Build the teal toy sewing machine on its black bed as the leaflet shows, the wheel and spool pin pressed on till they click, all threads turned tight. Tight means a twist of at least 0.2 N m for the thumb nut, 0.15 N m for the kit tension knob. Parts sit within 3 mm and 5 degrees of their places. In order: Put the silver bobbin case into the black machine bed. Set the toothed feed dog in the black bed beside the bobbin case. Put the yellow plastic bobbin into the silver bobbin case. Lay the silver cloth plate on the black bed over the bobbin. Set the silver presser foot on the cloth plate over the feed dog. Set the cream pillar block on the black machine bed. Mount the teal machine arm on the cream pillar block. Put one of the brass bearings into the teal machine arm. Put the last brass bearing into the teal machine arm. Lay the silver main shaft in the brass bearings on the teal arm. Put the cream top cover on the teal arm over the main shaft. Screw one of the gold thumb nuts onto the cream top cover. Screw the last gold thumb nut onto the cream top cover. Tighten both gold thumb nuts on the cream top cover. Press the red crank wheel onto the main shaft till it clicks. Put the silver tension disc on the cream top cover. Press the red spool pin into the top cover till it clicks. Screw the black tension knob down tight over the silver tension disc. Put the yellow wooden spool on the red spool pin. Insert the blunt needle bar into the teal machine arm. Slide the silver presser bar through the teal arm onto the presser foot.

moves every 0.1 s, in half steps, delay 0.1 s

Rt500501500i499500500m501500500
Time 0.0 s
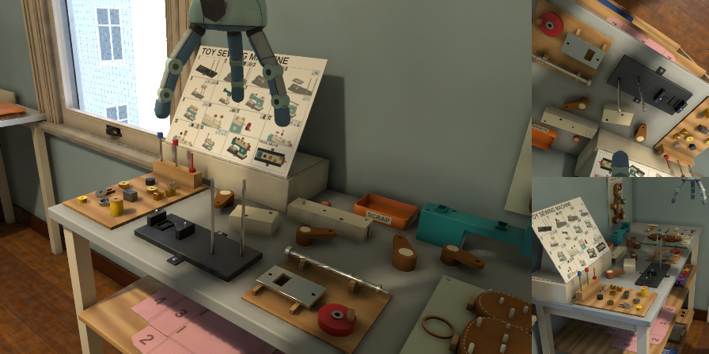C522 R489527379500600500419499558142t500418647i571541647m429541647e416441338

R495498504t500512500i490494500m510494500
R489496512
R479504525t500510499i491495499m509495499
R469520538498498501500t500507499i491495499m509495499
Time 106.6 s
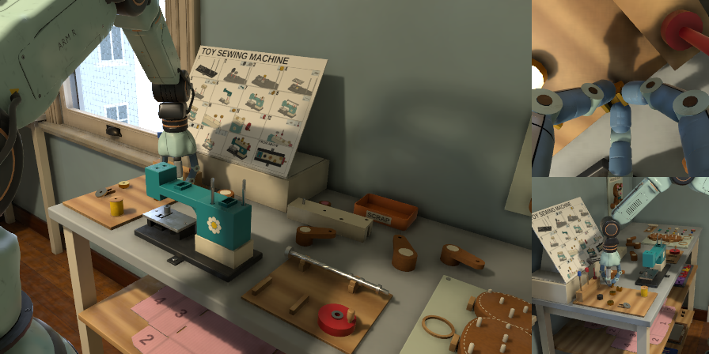C522 R451603486500600499594499466009t500487645i509505644m489507645e444492416

hold
hold
hold
Rt500501500m502498499
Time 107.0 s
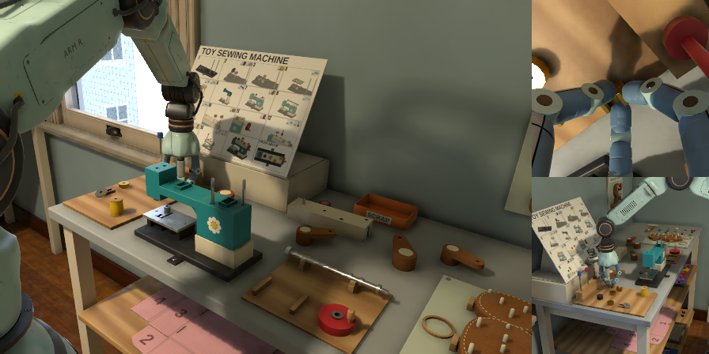C522 R451604486497600496594502466009t500487645i509505644m489507645e444494416

Ri499499500m501499500
Rt500499500i501501500m499501500
Rt500497500i503502500m497502500
Rt500495500i505503500m495503500
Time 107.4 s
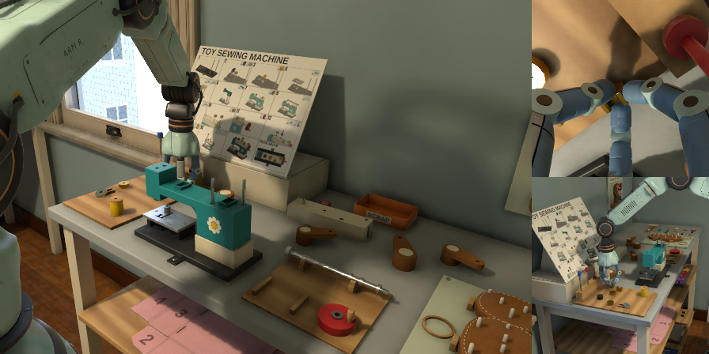C522 R451604486497600496594501466011t500485646i511506645m488508645e444494416

Rt500493500i507504501m493503500
Rm495502501
Rt500497501i504503502
Ri503502501m498501501
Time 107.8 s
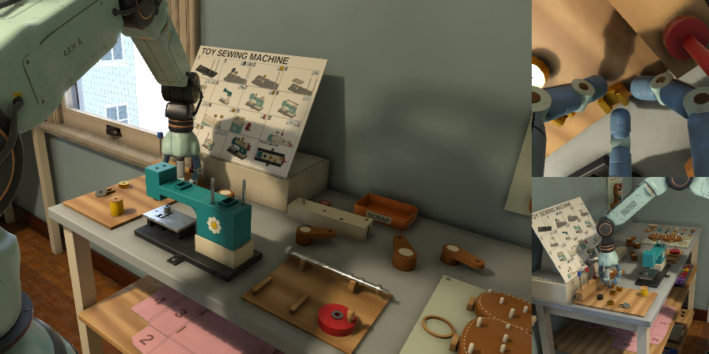C522 R451604486497600496594501466026t500479646i518510646m482510646e444494416

Rt500499501
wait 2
R500498500
R500488500
R500478500
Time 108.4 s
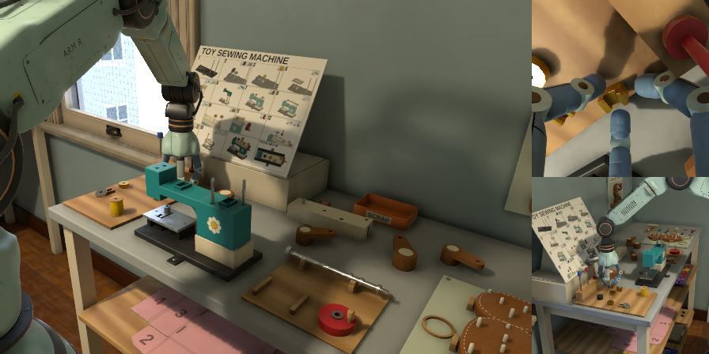C522 R451603486497600496594501466028t500478647i519511646m481511646e444493416

R500472500
R500472500
R500482500
R500494500498500501500
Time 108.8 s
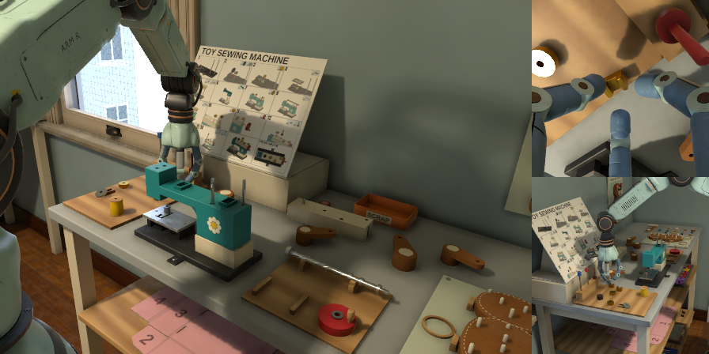C522 R451598486497600496594501466028t500478647i519511646m481511646e444490415

R500500500
hold
R500500500500498500500t500496500i504502500m496502500
R497492497502486499500
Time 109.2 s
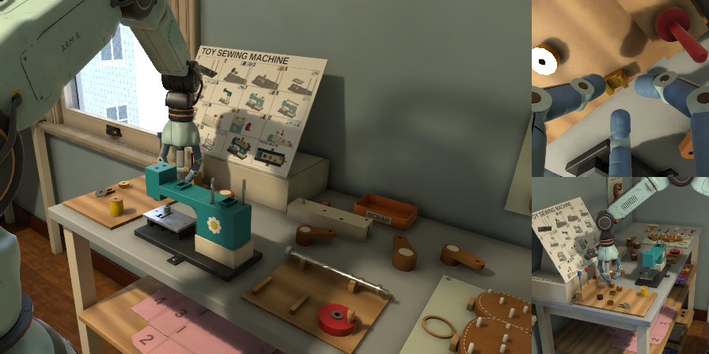C522 R451598486496600495594502466030t500477647i520511646m480511646e444491415

R492484494503470500500
R476486481504452499500
R463494468504436499500
R459502464504432499500
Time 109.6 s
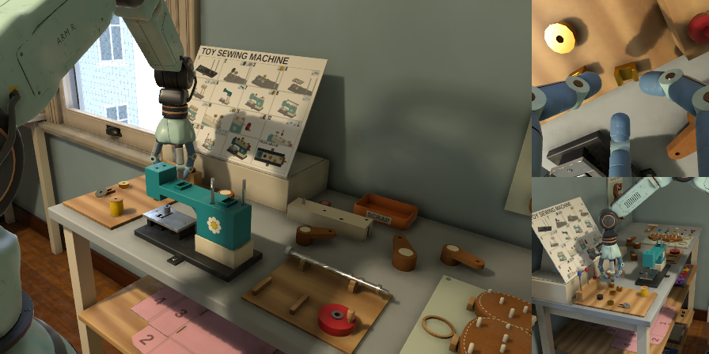C522 R447595482498600498600502500036t500474647i523513646m477513646e442484412

R462510467504436499500
R475518479503450500500
R488520489503468500500
R496514495500484500500
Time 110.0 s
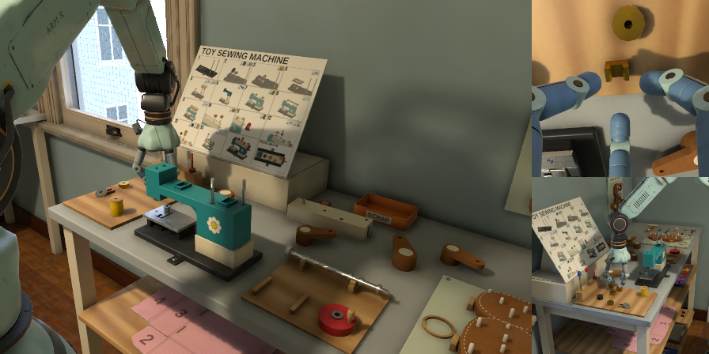C522 R441599477499600500593501537037t500474647i523513646m477513646e439481410

hold
hold
hold
R501512502
R501522502
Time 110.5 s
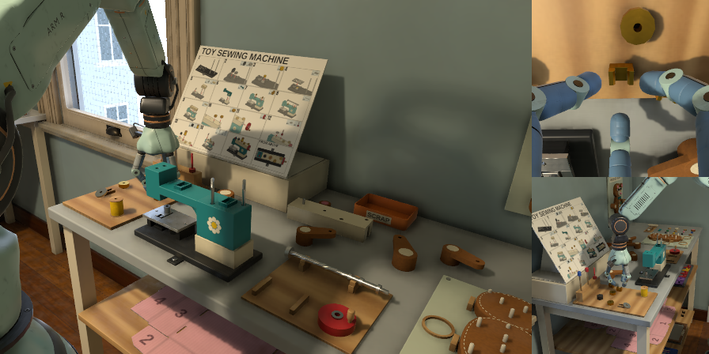C522 R441599477499600500592501539037t500474647i523513646m477513646e439482411

R501524502
R500520500
R500510500
R500502500
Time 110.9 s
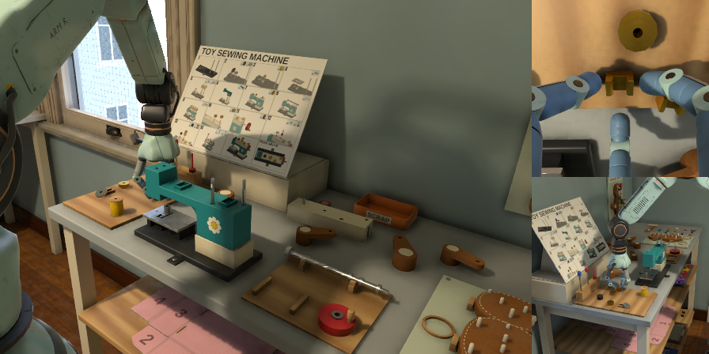C522 R441604477499600500592501539037t500474647i523513646m477513646e439484412

hold
hold
Rt500512500i490494500m510494500
hold
Rt500502499i497499499m503499499
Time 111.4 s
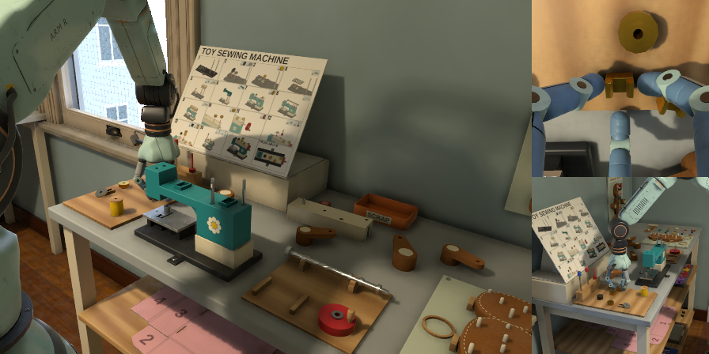C522 R441604477499600500592501539023t500481648i518511647m483509647e439484412

Rt500503497i495497496m503498497
Rt500505497i494495496m504498497
hold
Ri496495498
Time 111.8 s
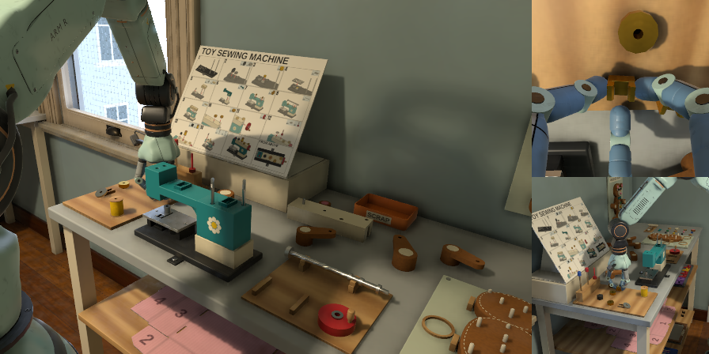C522 R441604477499600500592501539019t500481646i516511646m487507644e439484412

Ri496494498
R500496500
R500488500
R500480500
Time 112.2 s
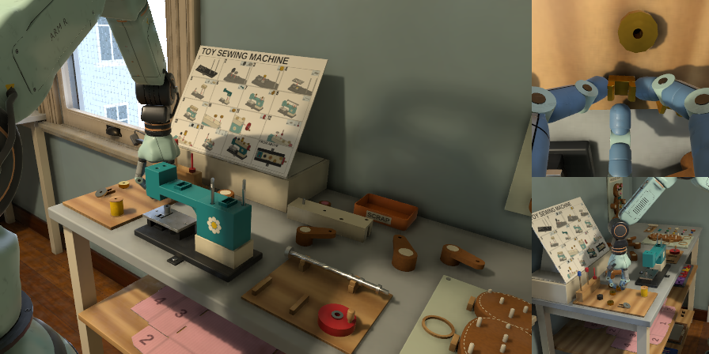C522 R441603477499600500592501539019t500481646i516511646m488507644e439483412

R500476500
R500480500
hold
Rt500505498i497493498
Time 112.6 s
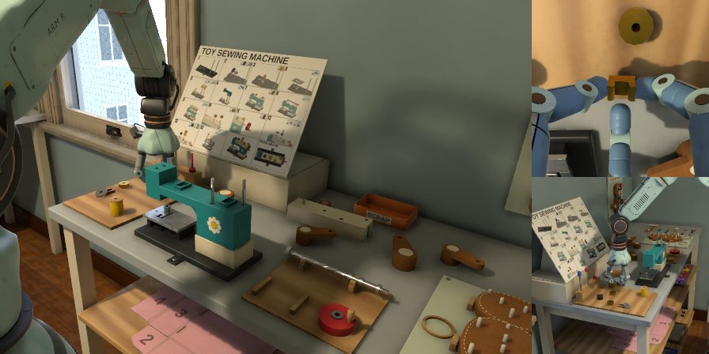C522 R441599477499600500592501539019t500481646i516511646m488507644e439481410

hold
hold
R500476500
R500450500
